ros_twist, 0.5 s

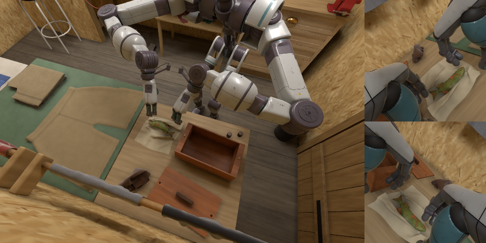R 639 -55 909, -1 -1 -100, 83 56 -2, 43, tips 22 26 153, 29 89 154, 6 90 154. L 587 88 905, -2 0 -100, -100 -7 2, 45, tips 21 -27 154, 30 -95 155, 6 -90 155. Camera 974 356 1690, -40 -27 -88, -59 81 2

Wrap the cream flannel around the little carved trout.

right_twist: {linear: {x: -0.028, y: 0.008, z: -0.041}, angular: {x: 0.00, y: 0.02, z: 0.06}}
right_gripper: {position: 0.035}
right_thumb: {thumb_x: 0.000, thumb_y: 0.012, thumb_z: 0.000}
right_index: {index_x: 0.000, index_y: -0.007, index_z: -0.001}
right_middle: {middle_x: 0.000, middle_y: -0.005, middle_z: 0.001}
left_twist: {linear: {x: -0.027, y: -0.002, z: -0.039}, angular: {x: 0.00, y: 0.04, z: -0.02}}
left_gripper: {position: 0.035}
left_thumb: {thumb_x: 0.000, thumb_y: 0.001, thumb_z: 0.000}
left_index: {index_x: 0.000, index_y: 0.010, index_z: 0.000}
left_middle: {middle_x: 0.000, middle_y: 0.001, middle_z: 0.000}
